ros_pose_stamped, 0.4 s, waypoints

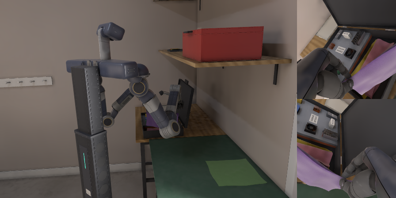R 500 -152 208, 3 7 -100, 91 41 6, 0, tips 16 40 123, 17 54 124, 7 45 63, -10 43 56, -22 41 51. L 427 45 208, 6 -4 -100, -97 -22 -5, 0, tips 16 -40 123, 17 -55 124, 7 -45 63, -10 -43 56, -22 -42 51. Base. Camera -792 -1083 721, 71 66 -25, 67 -74 -4
right_pose: {position: {x: 0.5004, y: -0.1522, z: 0.2078}, orientation: {x: -0.540, y: -0.841, z: -0.038, w: 0.006}}
right_gripper: {position: 0.0000}
right_thumb: {thumb_x: 0.0158, thumb_y: 0.0395, thumb_z: 0.1226}
right_index: {index_x: 0.0169, index_y: 0.0540, index_z: 0.1237}
right_middle: {middle_x: 0.0066, middle_y: 0.0452, middle_z: 0.0625}
right_ring: {ring_x: -0.0105, ring_y: 0.0430, ring_z: 0.0563}
right_little: {little_x: -0.0217, little_y: 0.0414, little_z: 0.0512}
left_pose: {position: {x: 0.4270, y: 0.0445, z: 0.2084}, orientation: {x: -0.780, y: 0.625, z: -0.036, w: 0.004}}
left_gripper: {position: 0.0000}
left_thumb: {thumb_x: 0.0160, thumb_y: -0.0402, thumb_z: 0.1226}
left_index: {index_x: 0.0167, index_y: -0.0547, index_z: 0.1235}
left_middle: {middle_x: 0.0070, middle_y: -0.0446, middle_z: 0.0632}
left_ring: {ring_x: -0.0101, ring_y: -0.0428, ring_z: 0.0558}
left_little: {little_x: -0.0221, little_y: -0.0421, little_z: 0.0510}
base: {forward: 0.0000, left: 0.0000, turn_left: 0.000}

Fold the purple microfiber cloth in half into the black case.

right_pose: {position: {x: 0.5041, y: -0.1623, z: 0.2038}, orientation: {x: -0.480, y: -0.877, z: -0.040, w: 0.003}}
right_thumb: {thumb_x: 0.0159, thumb_y: 0.0455, thumb_z: 0.1206}
right_index: {index_x: 0.0178, index_y: 0.0482, index_z: 0.1217}
right_middle: {middle_x: 0.0066, middle_y: 0.0445, middle_z: 0.0632}
right_ring: {ring_x: -0.0107, ring_y: 0.0433, ring_z: 0.0560}
right_little: {little_x: -0.0212, little_y: 0.0412, little_z: 0.0517}
left_pose: {position: {x: 0.4047, y: 0.0244, z: 0.2034}, orientation: {x: -0.818, y: 0.575, z: -0.037, w: 0.012}}
left_thumb: {thumb_x: 0.0164, thumb_y: -0.0462, thumb_z: 0.1205}
left_index: {index_x: 0.0169, index_y: -0.0500, index_z: 0.1223}
left_middle: {middle_x: 0.0069, middle_y: -0.0447, middle_z: 0.0632}
left_ring: {ring_x: -0.0107, ring_y: -0.0425, ring_z: 0.0561}
left_little: {little_x: -0.0216, little_y: -0.0416, little_z: 0.0520}
base: {forward: 0.0000, left: 0.0000, turn_left: 0.001}
